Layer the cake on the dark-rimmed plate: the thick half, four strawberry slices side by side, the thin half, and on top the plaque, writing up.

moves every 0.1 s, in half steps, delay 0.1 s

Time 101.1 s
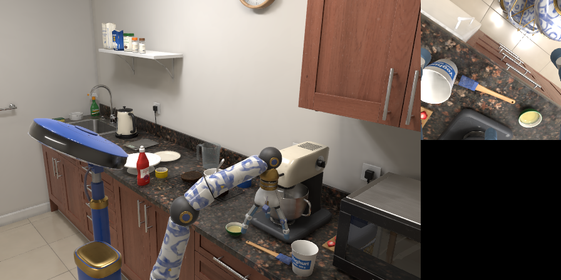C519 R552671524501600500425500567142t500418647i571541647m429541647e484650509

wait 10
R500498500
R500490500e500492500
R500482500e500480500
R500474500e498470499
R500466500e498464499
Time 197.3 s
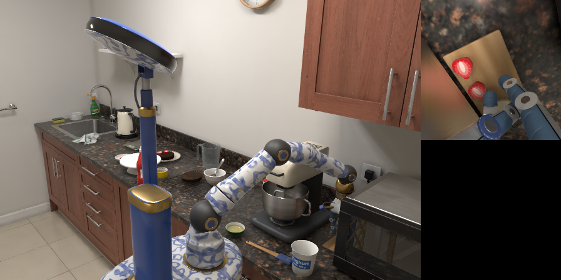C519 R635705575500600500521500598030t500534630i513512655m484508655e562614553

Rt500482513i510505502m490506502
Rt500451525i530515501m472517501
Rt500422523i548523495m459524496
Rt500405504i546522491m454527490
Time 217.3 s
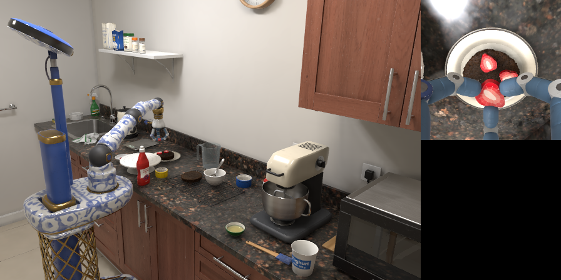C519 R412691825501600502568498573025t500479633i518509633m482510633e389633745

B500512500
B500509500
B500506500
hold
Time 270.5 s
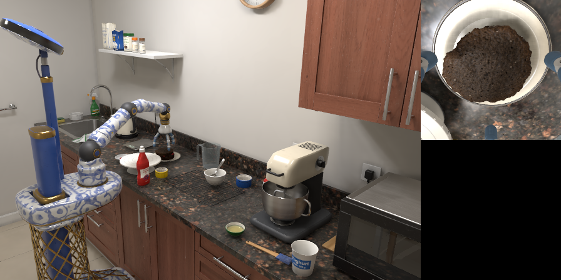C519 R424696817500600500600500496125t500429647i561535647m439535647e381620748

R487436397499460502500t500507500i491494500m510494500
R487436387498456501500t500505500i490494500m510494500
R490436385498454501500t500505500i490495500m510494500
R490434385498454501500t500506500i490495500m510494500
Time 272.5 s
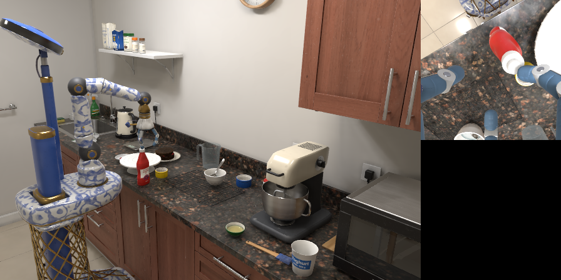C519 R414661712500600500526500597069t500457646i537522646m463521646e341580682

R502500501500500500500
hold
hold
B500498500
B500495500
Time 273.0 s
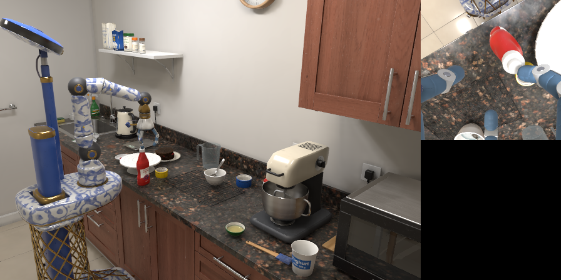C519 R414661712500600500526500597070t500457646i537522646m463521646e341580682

B500492500
B500488500
B500485500
B500481500
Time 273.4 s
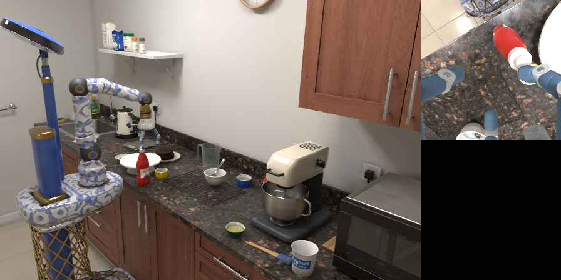C519 R417661709500600500526500597070t500457646i537522646m463521646e344580678

B500478500
B501475500
B501472500
B500468500
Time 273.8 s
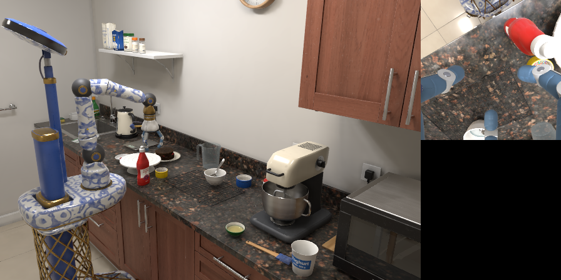C519 R424661702500600500526500597070t500457646i537522646m463521646e352580671

B500465500
B500463500
B501461500
B501458500
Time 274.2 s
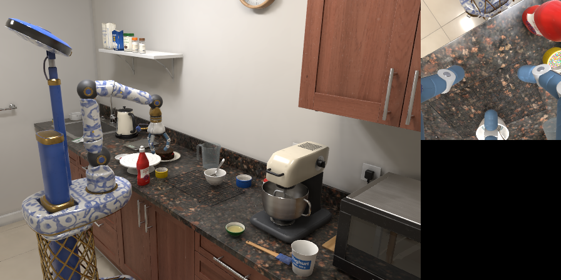C519 R435661691500600500526500597070t500457646i537522646m463521646e363580659

B501455500
B500453500
B500451500
B500449501
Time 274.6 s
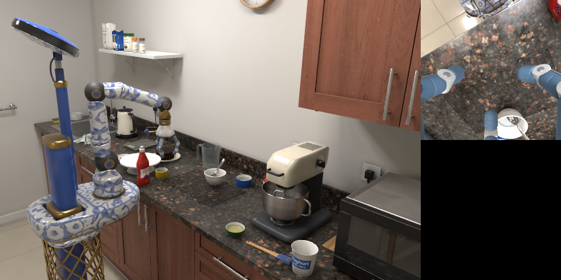C519 R449661677500600500526500597070t500457646i537522646m463521646e377580645

B501447501
B501446500
B501444500
B500443500
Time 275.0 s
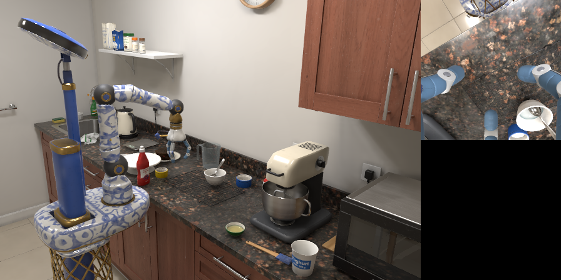C519 R465661660500600500526500597070t500457646i537522646m463521646e394580628

B500442500
B500441500
B501441500
B501441500
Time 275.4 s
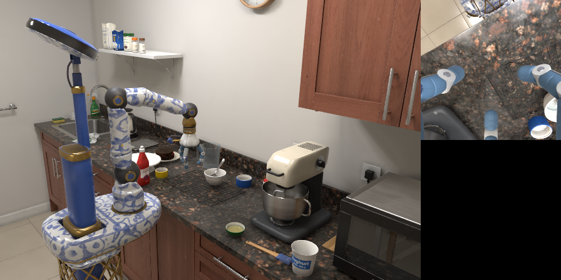C519 R483661642500600500526500597070t500457646i537522646m463521646e412580609

B501440500
B500440500
B500440500
B501441500
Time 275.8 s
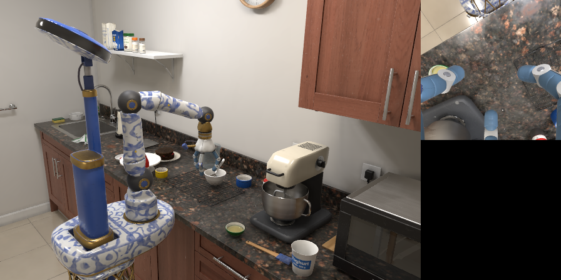C519 R501661623500600500526500597070t500457646i537522646m463521646e430580590

B501442500
B501442500
B501443501
B501445501
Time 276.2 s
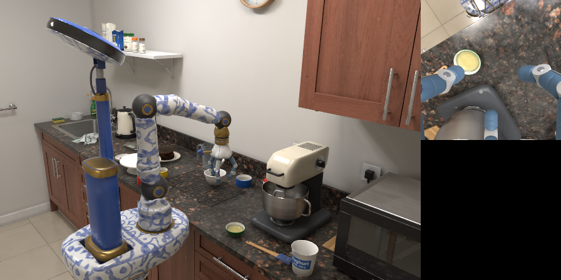C519 R519661605500600500526500597070t500457646i537522646m463521646e448580572

B500446500
B500447500
B500449500
B501452500
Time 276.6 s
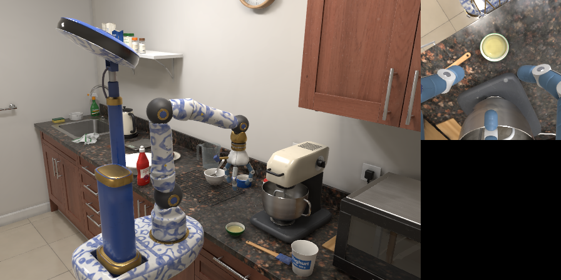C519 R535661588500600500526500597070t500457646i537522646m463521646e464580556

B501454500
B501456500
B500458500
B500460500
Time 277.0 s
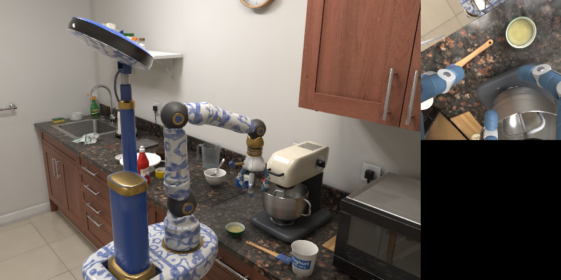C519 R549661574500600500526500597070t500457646i537522646m463521646e477580542

B500463500
B500466500
B500470500
B501473500
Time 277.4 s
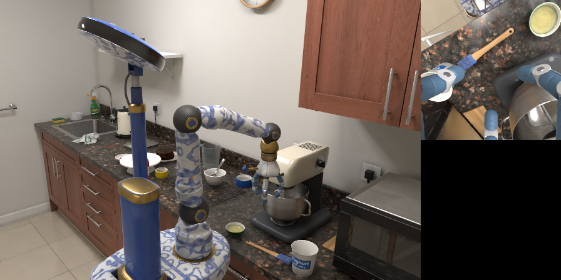C519 R560661562500600500526500597070t500457646i537522646m463521646e488580531

B501476500
B500478500
B500482500
B500485500
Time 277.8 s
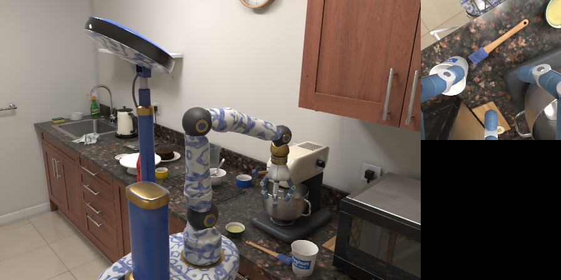C519 R567661555500600500526500597070t500457646i537522646m463521646e495580524

B500489500
B500492500
hold
B500499500
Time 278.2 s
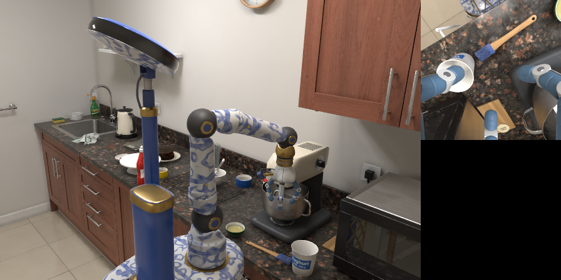C519 R571661552500600500526500597070t500457646i537522646m463521646e497580522

B500499500
B500498500
B500497500
B500496500
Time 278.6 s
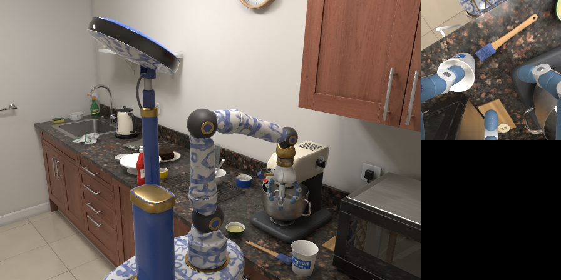C519 R571661552500600500526500597070t500457646i537522646m463521646e498580521

B500495500
B500494500
B500493500
B500493500
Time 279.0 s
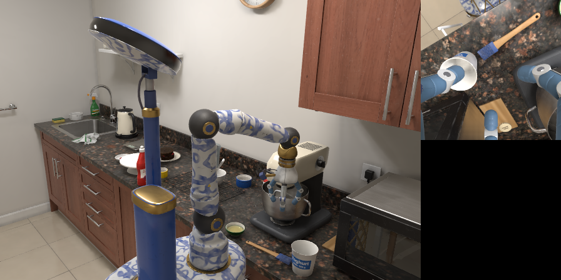C519 R572661550500600500526500597070t500457646i537522646m463521646e499580519

B500492500
B500491500
B500490500
B500490500
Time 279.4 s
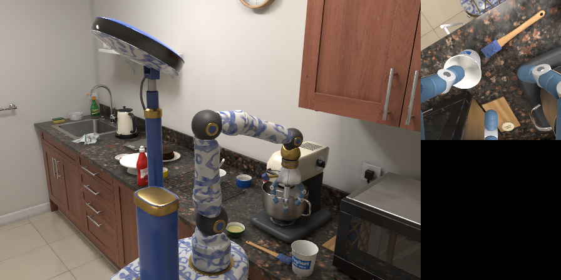C519 R575661547500600500526500597070t500457646i537522646m463521646e502580516

B500490500
B500490500
B501490500
B501489500
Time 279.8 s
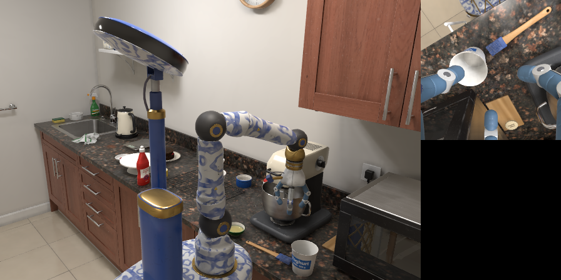C519 R578661544500600500526500597070t500457646i537522646m463521646e505580513

B500489500
B500489500
B500490500
B500490500
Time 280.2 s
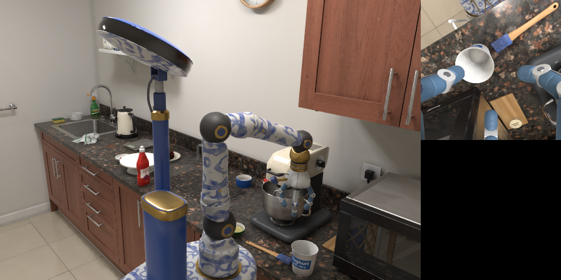C519 R581661541500600500526500597070t500457646i537522646m463521646e508580510

B500491500
B500491501
B500492500
B500492500
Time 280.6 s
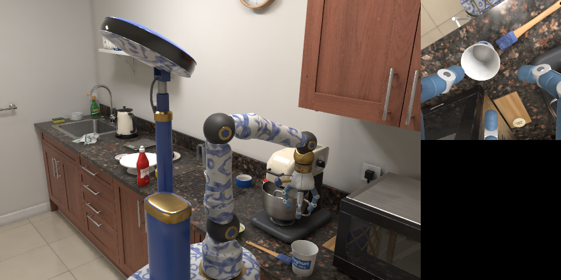C519 R584661538500600500525500597070t500457646i537522646m463521646e511580507

B500493500
B500494500
B500495500
B500496500
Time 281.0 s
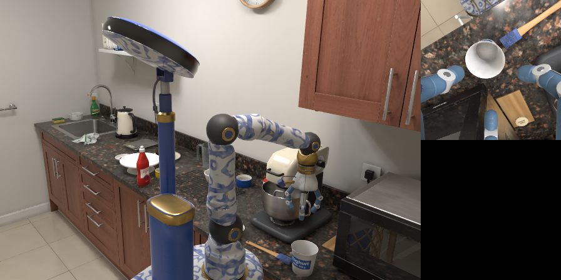C519 R586661536500600500526500597070t500457646i537522646m463521646e513580505

B500497500
hold
hold
B500499500
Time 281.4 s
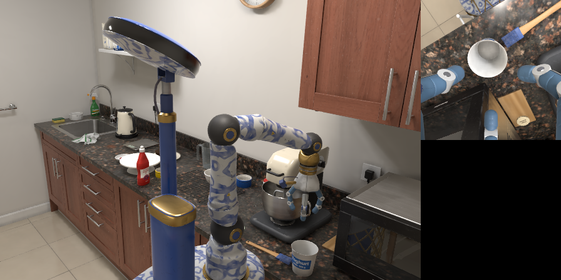C519 R587661535500600500526500597070t500457646i537522646m463521646e514580505

hold
B500498500
B500498500
B500497500
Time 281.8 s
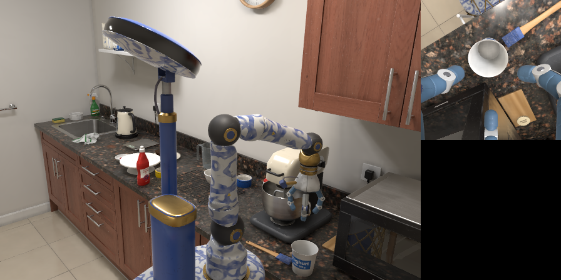C519 R587661535500600500526500597070t500457646i537522646m463521646e514580504

B500496500
B500495500
B500495500
B500495500
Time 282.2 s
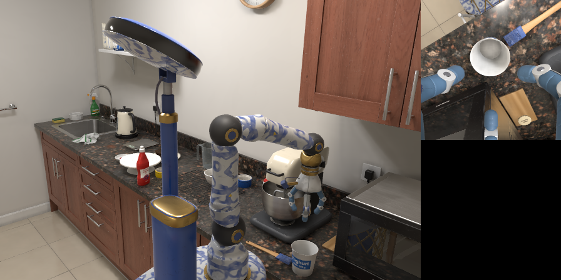C519 R589661533500600500526500597070t500457646i537522646m463521646e515580503

B500495500
B500495500
B500495500
B500496500
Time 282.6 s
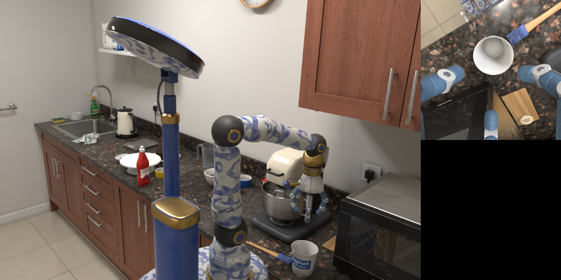C519 R590661532500600500526500597070t500457646i537522646m463521646e517580501

B500496500
B501496500
B501496499
B500502500
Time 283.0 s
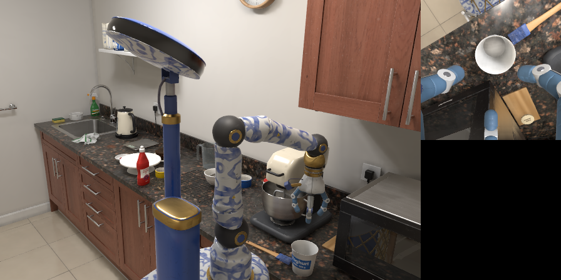C519 R591661531500600500525500597070t500457646i537522646m463521646e517580500

B500508500
B500512501
hold
hold
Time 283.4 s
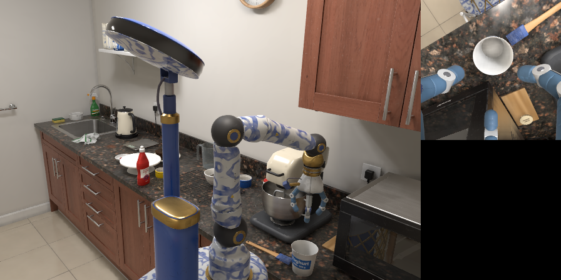C519 R589661534500600500525500597070t500457646i537522646m463521646e515580503

hold
hold
hold
hold
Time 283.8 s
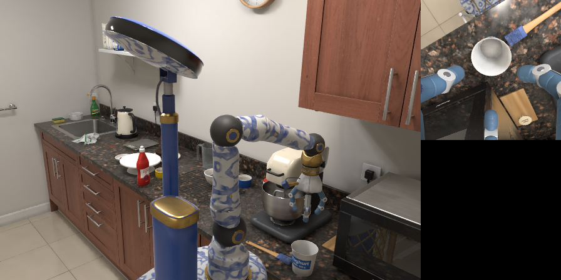C519 R588661533500600500525500597070t500457646i537522646m463521646e515580503

hold
hold
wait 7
B500501500
B500503500
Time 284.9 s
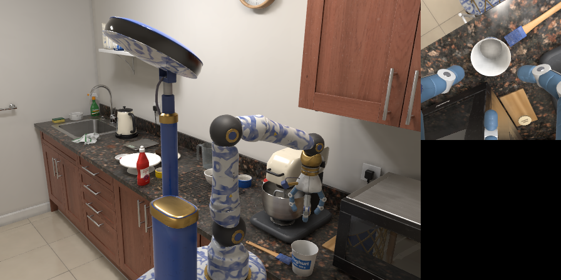C519 R588661533500600500525500597070t500457646i537522646m463521646e515580503

B500505500
B500505500
B500499500
R507504506
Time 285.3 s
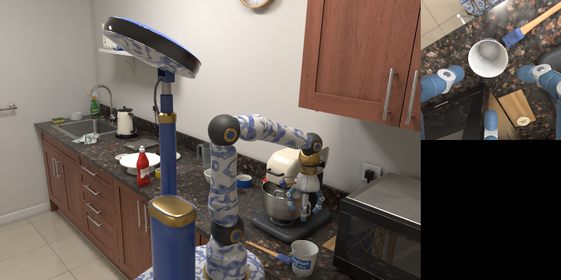C519 R587661535500600500525500597070t500457646i537522646m463521646e514580504

R520510512
R533522532
R547532548500502500500
R566542555
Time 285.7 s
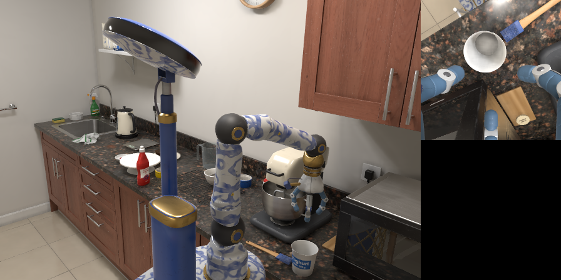C519 R594666541500600500526500597070t500457646i537522646m463522646e523580509

R574548564
R575550568501502498500
R577550569
R577550569502502499500
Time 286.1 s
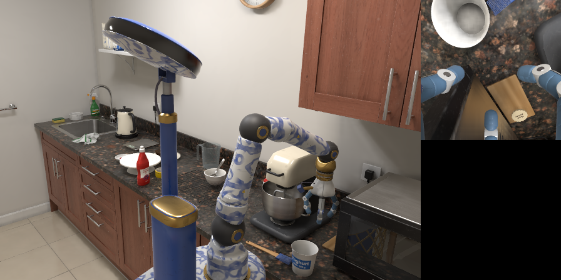C519 R611676555499600499527501596070t500457646i537522646m463522646e543585522

R577552569
R574550564
R569546558
R566544555
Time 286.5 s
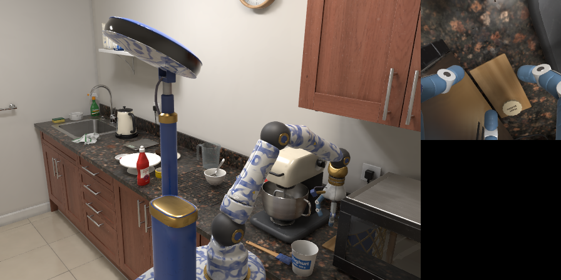C519 R626687569499600499527501596070t500457646i537522646m463522646e560595534

R566546555
R568548556
R568546556
R564544553
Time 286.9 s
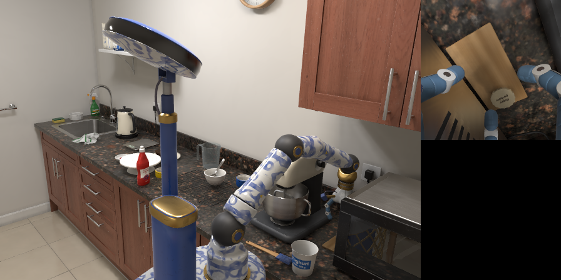C519 R640697581499600499527501596070t500457646i537522646m463522646e573611543

R559542549501502498500
R546532537
R531520525
R516508511
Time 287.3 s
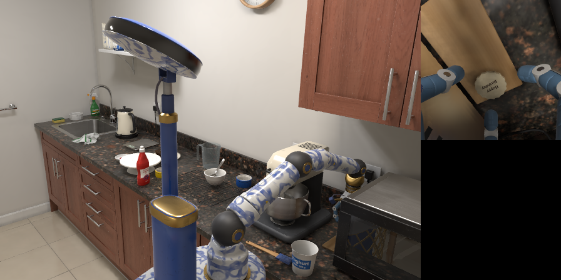C519 R650705590499600499528501596070t500457646i537522646m463522646e582626549

hold
hold
R500498500
Rt500498501i502501501m498501501
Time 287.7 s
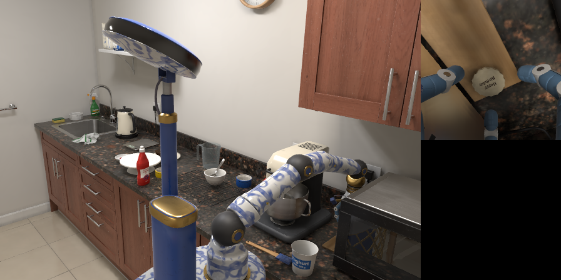C519 R651705590500600500528500596070t500457646i537522646m463522646e582627549

R502504501t500492501i506504501m493504501
R502512499500502500500t500487501i511506501m489506501
R504518499
R504518499500504500500
R504518499
